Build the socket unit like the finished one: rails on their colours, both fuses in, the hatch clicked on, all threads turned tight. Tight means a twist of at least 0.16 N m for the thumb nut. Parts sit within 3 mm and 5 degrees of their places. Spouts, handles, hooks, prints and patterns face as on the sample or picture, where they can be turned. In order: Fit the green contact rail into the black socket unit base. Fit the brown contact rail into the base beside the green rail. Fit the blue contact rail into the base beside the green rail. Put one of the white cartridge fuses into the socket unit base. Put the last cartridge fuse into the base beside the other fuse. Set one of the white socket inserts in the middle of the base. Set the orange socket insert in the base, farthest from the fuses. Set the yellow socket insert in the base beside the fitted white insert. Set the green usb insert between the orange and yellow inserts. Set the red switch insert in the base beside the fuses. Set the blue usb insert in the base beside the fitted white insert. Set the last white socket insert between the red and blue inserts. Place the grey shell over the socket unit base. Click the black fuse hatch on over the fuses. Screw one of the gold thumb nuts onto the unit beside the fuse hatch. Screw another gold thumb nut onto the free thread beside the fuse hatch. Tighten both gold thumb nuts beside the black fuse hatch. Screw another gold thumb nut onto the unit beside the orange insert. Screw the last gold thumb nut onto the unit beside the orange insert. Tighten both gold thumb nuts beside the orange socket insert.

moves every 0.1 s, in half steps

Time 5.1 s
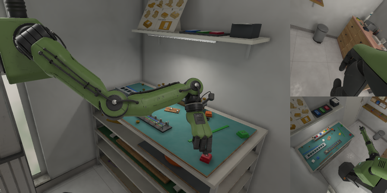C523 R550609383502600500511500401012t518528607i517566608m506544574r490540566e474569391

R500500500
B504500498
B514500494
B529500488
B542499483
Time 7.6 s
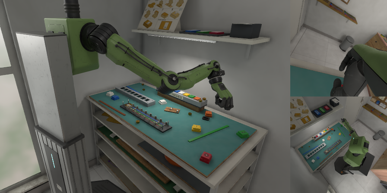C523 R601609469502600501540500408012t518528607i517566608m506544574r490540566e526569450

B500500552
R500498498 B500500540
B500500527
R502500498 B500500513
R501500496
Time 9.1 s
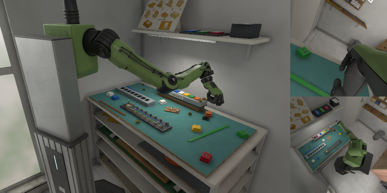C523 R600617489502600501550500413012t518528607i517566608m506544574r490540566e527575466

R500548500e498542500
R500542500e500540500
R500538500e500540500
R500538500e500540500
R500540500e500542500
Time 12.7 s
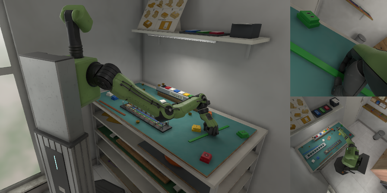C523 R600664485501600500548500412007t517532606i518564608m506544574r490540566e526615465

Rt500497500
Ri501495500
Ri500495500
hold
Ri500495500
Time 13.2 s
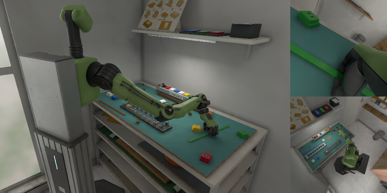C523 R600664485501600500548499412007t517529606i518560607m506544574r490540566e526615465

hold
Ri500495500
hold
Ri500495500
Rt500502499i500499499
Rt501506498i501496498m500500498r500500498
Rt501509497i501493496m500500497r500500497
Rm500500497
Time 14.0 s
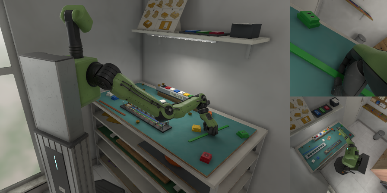C523 R600664486501600500548499412004t517532606i518558608m506544572r490540564e526615465

Rm500500497r500500497
Rm500500497r500500497
Rm500500497
Rm500500497r500500497
R500504500
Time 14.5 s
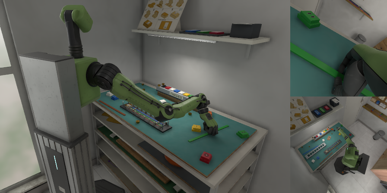C523 R600663486501600500548500412004t517532606i518559608m506544568r490540560e526615465

R500490500498500500500m500500497r500501497
R500472500
R500456500i502490494m500500497
R498454500498500500500m500501498r500501499
R498472500
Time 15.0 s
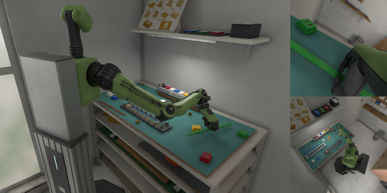C523 R600655486501600498548498412004t519532607i518558608m506544564r490542557e527613464

hold
R500500500t499506496i502491495m500501499r500501499
hold
R498496500
R498482500
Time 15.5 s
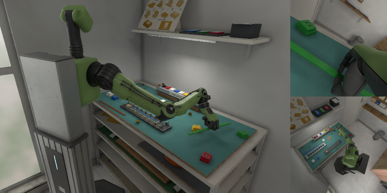C523 R600655486500600498548498412005t519532607i519558608m506546563r490543556e528613464

R500470500
R500466500
R500468500500502500500
R500480500
hold
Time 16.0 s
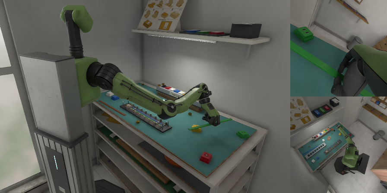C523 R600647486500600498547498412005t519532607i519558608m506546563r490543556e529610464

hold
B499500501
B492500510
B479500526
R496498499500498500500 B464499544
R493496497 B454498557
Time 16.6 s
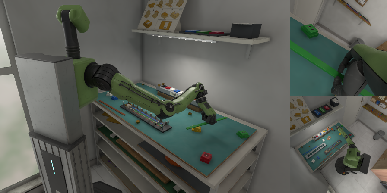C523 R597648490500600497552498415005t519532607i519558608m506546563r490543556e525611465

R494496499 B449497563
B449497562
B454498555
B465498542
R502500500 B478499527
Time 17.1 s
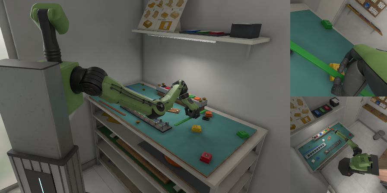C523 R574647507501600498571498430005t519532607i519558608m506546563r490543556e513611466

R503502504
R505502503
hold
R500500500
hold
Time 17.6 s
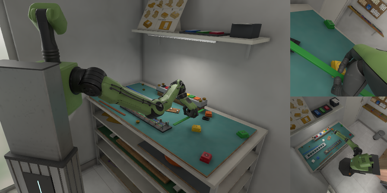C523 R573647508501600498572498431005t519532607i519558608m506546563r490543556e512611466

hold
hold
R489494516501492504500
R475488531499484508500
R465488543500478510500t498505496
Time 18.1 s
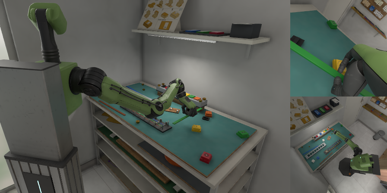C523 R571646511498600498576500435005t519532607i519558608m506546563r490543556e511611467

R459492552500472512500
R456494557502468512500
R456496559504468509500
R457496557503468508500
R457496555503466506500
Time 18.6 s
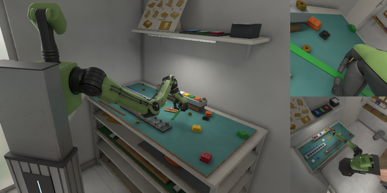C523 R559645526490599497591508460005t518533607i519558608m506546563r490543556e507614474

R457496555503466506500
R459498554505466503500
R459498552505466503500
R459500552505466503500
R459498552504466501500
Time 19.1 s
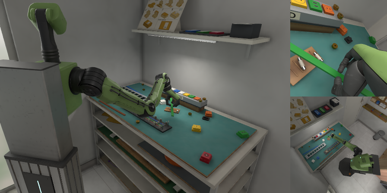C523 R547644540487599497599512491005t518533607i519558608m506546563r490543556e501617479

R459500552504466501500
R457500555504466501500
R456500557504466501500
R454500557504466501500
R454502557504466501500
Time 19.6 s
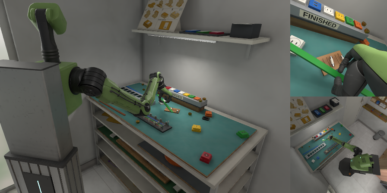C523 R536644555487599496596513524005t518533607i519558608m506546563r490543556e494619485

R452502560504466501500
R450502562506466499500
R450504562506466499500
R448506562506466499500
R448508560509468496500
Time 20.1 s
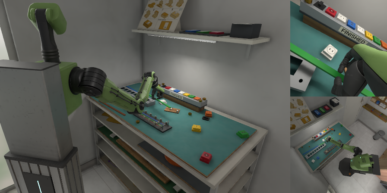C523 R523645571489599496583511554005t518533607i519558608m506546563r490543556e486620493

R451512556509470496500
R463516543508476497500
R473516529506484497500
R484512515504492499500
R495504505502498500500
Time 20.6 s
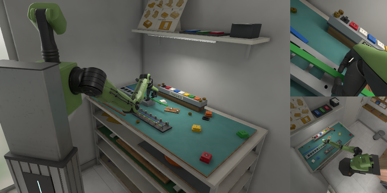C523 R514649582493600500572505570005t518533607i519558608m506546563r490543556e480621496

hold
hold
R500502500504498497500
R500504498505494495500
R500504498505492493500
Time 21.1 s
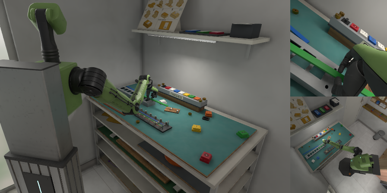C523 R514650581495600503570501572005t518533607i519558608m506546563r490543556e479622495

R500502498507492493500
R500504498507494493500
R498510498505494495500
R500518500502496498500
R500526500
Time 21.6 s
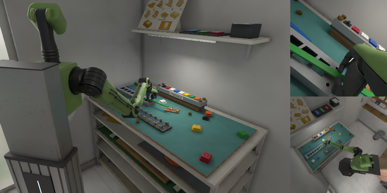C523 R514653581500600506566495575005t518533607i519558608m506546563r490543556e479626491

R500518500500498500500
R498506500
hold
hold
R500500500t498504499i501492496
Rt499501499i500497498
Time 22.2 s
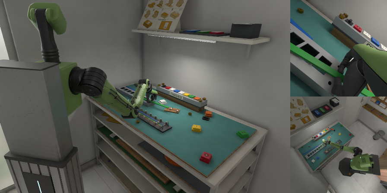C523 R514655581500600507565495575005t518533607i519558608m506546563r490543556e479626491

Rt500499500i500501500
Rt501498500i500502500
Rt501496501i500504500
Rt500495501i500505500
Rt499493501i499509500m500499505r500498504
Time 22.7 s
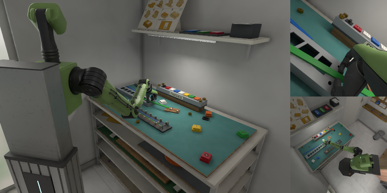C523 R514655581500600506565495575011t518528608i518562608m506546563r490543556e479626491

Rt499495500m500498507r500497506
Rm500498507r500498508
Rt500499498i499502499m500500506
Rm500500505r500500504
Rt500501499
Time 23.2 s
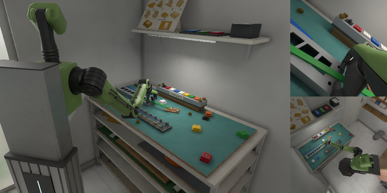C523 R514655581500600506565495575018t517524606i517570608m506544572r490540564e479626491

hold
Rr500500501
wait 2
R500486500
R500474500
R500470500500500500500
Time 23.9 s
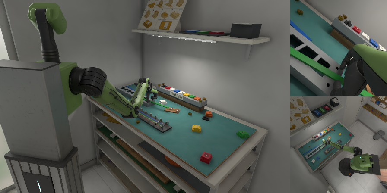C523 R514652582500600507565495575017t517525606i517570607m506543574r490540566e479626491

R500474500
R500484500500500500500
hold
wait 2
Rt500498504i500503506m500500504
Rt501488514i501514515m499505523
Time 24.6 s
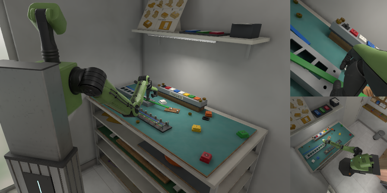C523 R514648581501600506566495575018t517524607i517571609m506543575r490540566e479625492

Rt502476518i504527517m498528544
Rt501469512i506529509m499552544
Rt498476503i505517502m500555526
Rt497488499i504507499m502537507
Rt497494499i502503500m502517500
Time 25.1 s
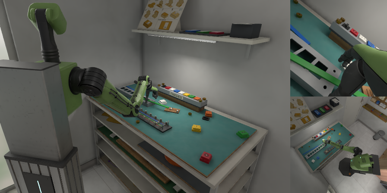C523 R514649581501600506566495575096t517490624i523603625m505601626r490540566e479625492

hold
Ri500501500
R500498500
R500490500e500490500
R500474500e500474500
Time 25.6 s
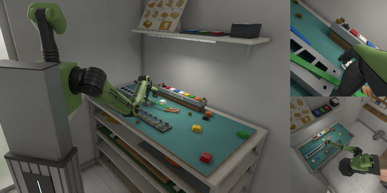C523 R514648581501600506566495575096t515488623i524605624m507606625r490540566e479624492

R500458500e500460500
R500448498e500454502
R500446498e500454502
R500452500e500456502
R500464500e500460500
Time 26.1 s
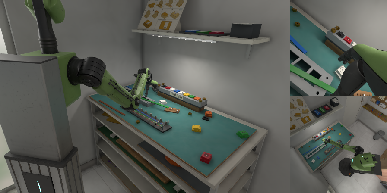C523 R514635581501600506566495575096t515488623i524605624m507606625r490540566e479612493

R500482500e499470496
Re500488498
hold
hold
hold
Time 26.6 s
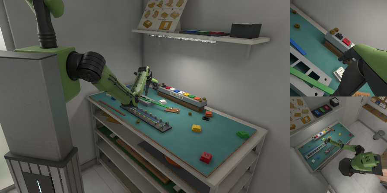C523 R514633581501600506566495575096t515488623i524605624m507606625r490540566e479608492

hold
B506500495
R500498500 B518500484
B532499476
B538500478
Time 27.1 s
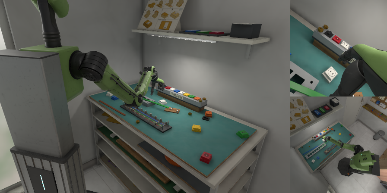C523 R527632581501600507571494570096t515488623i524605624m507606625r490540566e485608494

B533500484
B518501493
B508501495
B508501481
R501496494 B516500459
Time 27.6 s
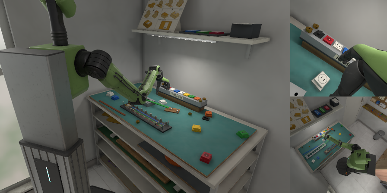C523 R538631582502600507575494565096t515488623i524605624m507606625r490540566e491608500

B524500446
R507508505 B528499443
B527500446
R498496498500500500500 B521500455
B514500469
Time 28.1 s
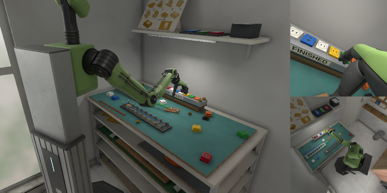C523 R567632566503600505587495549096t515488623i524605624m507606625r490540566e504608493

B506501484
R498498500
R496498501
hold
hold
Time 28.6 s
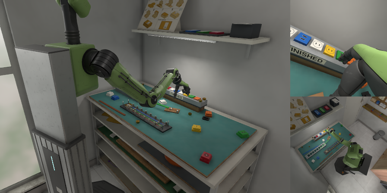C523 R568632564503600506587495548096t515488623i524605624m507606625r490540566e505608492

hold
hold
hold
hold
R483496507495498505500t500513502i500492501m500491500 B500500500
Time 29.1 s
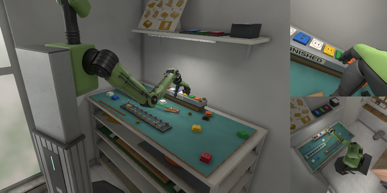C523 R568632564502600505587496548096t515488623i524605625m507606625r490540566e505608492

R464492513490494512500t500517502i500489501m500488500
R442498519485490517500t500515501i500487500m500488500
R425506524481484520500t500510500i500489500m500488500
R415514524482480522500t500509499i500489500m500488500
R413518524484480521500t500513500i500488500m500488500
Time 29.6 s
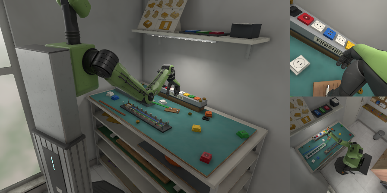C523 R549634569486598489579518559061t515510624i524585626m506586625r490540566e501607501

R418520521482480522500t500512500i500489500m500488500
R426520520480482522500t500510500i500489500m500488500
R435520520478486524500t500502500i500498500m500498500
R442520519478488524500i500497500m500498500
R444522516478488522500t500501500i500498500m500498500
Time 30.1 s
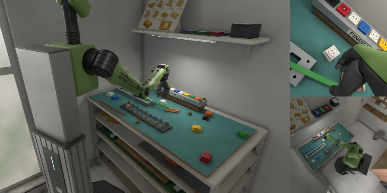C523 R530639573468589467563546563042t515519625i524575626m507576625r490540566e495602511

R446526514479490520500t500508498i500494499m500494498r500500498
R454530513486492515500t500503500i500498500m500499500r500501500
R463530511494492509500t500507498i500496499m500497499r500500499
R481520506497496505500t500497501i500501501m500501501r500500501
hold
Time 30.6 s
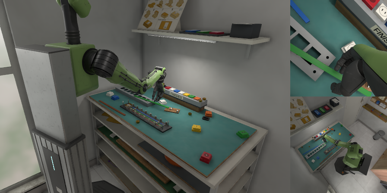C523 R521645575461581457553558562032t515524624i524571625m506572625r490540565e492598517

hold
Ri500501500
hold
R501506504500498500500
R503512506500496500500
R503516504
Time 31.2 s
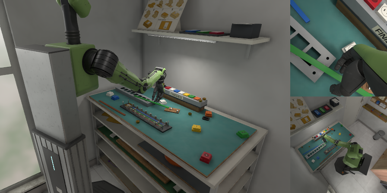C523 R521647576462581456552558562036t515521625i524572626m507573625r490540566e492597518

R502520500502498500500
R500520500
R500518498500500500500
R498514498
R497508496
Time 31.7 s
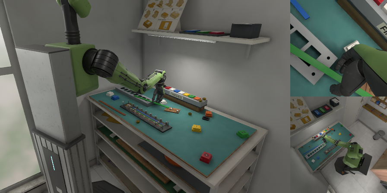C523 R521652575462582456552558563036t515521625i524572626m507573625r490540566e492598517

R497504496
hold
hold
Rt500505500i500494500m500496500
Rt500506500m500490500
Rt500506500i500493500m500495500
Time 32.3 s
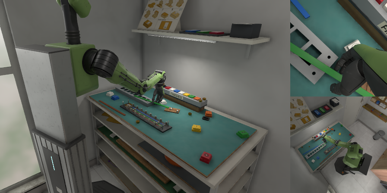C523 R521652575462582456552558563029t515525625i524568626m507568625r490540566e491598517

Rt500505500i500494500m500495500
Rt500501500i500498500m500499500
Rt500507498i500496499m500495499r500500499
Rt501516495i499492497m499491497r500500497
Rt502521493i498489496m499489496
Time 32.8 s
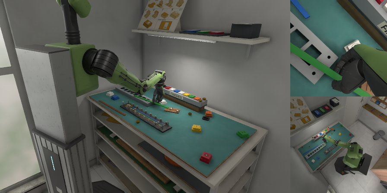C523 R521652575462582456552558563011t516535623i523560625m506561624r490540565e491598517

Rt501515495r500500497
Rt500502500i500498500m500498500r500500497
Rt499498501i501500501m500500501
Rr500500497
R500498500t500508497i499496498m500496498
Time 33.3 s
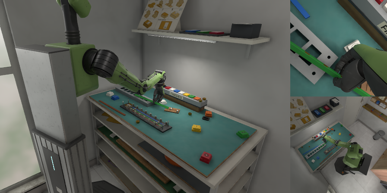C523 R521652575462582456552558563005t515538622i523558625m506558624r490540560e491598517

R500496500t502516493i498492496m500492495r500501498
Rr500501498
R500496500t502516493i499491497m500491496r500501498
Rt502515494r500501498
hold
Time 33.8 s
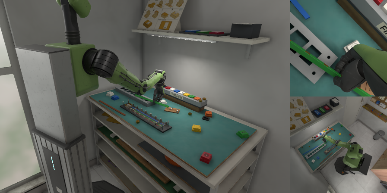C523 R521651575463582456552558563001t516541622i523556624m507556623r490542557e491598517

Rt501516494i498490497r500501499
hold
hold
Rt502518493i499489496m498490496
hold
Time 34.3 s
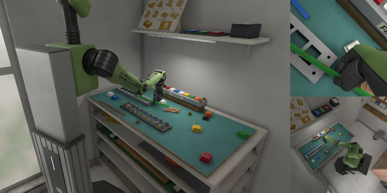C523 R521651575462582456552558563001t516540622i523556624m506556624r490543556e491598517

hold
R502476500
R509454496502502498500
R526460487510506490500
R539480479519510482500
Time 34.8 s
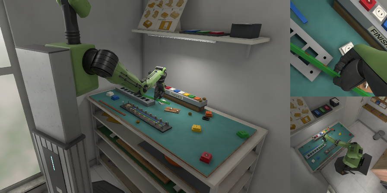C523 R524644574465584460556553564000t516540623i524556625m505555624r490543556e492600515

R542492476522510478500
R541496478524508477500
R540500476524510477500t501519492r500501500
R544502476524512477500
R555504470522514476500
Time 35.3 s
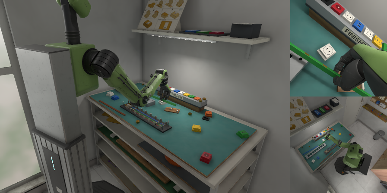C523 R536644569482597483571525566000t515540623i524555625m505555624r490543556e492613500

R563506466520516476500
R565510466520514478500
R559514469518512478500
R546516475515508481500
R533514482512504486500
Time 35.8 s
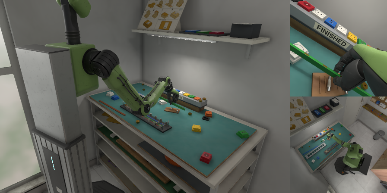C523 R553647561501600502580498559000t515540623i524555625m505555624r490544556e495619485

R517508491507502493500
hold
R500500500
hold
R500500500 B499500501
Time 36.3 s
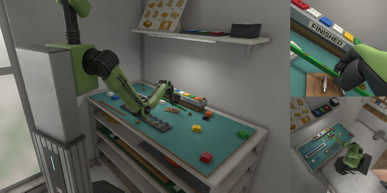C523 R555648560504600505581494558000t515540623i524555625m505555624r490544556e495620483

B495500510
B487500527
R496498501 B479499545
R494496501 B473499557
B471498561
